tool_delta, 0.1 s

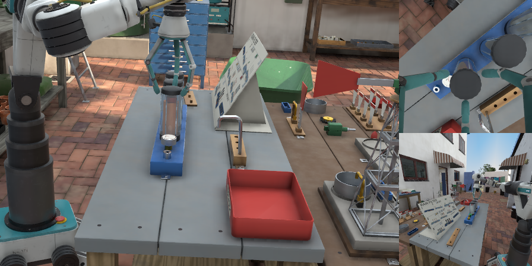R -56 382 1326, 0 100 0, 93 0 37, 67, tips 0 -40 199, 35 20 199, -35 20 199. Base. Camera 574, 2 36 93, 100 -6 0

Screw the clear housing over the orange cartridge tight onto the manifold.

R500500500500500502490t500508500i493496500m507496500 B500500500
